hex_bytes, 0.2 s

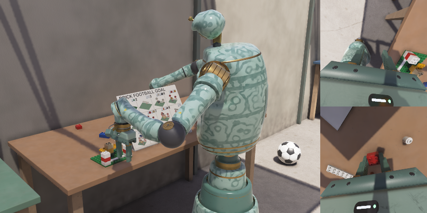R -31 660 2051, 1 100 0, -98 0 -19, 31. L -155 580 1258, 0 100 -1, -70 0 72, 50. Base. Camera 692, 0 28 96, 100 1 0

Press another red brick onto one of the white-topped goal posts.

81680C64D800800800CF88008008008008008008A7800800800
